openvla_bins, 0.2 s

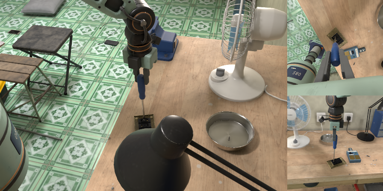R -4 -36 895, 5 72 69, 90 26 -35, 19. Camera 775, -5 -72 -69

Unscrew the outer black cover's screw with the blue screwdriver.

127 128 128 123 66 69 0
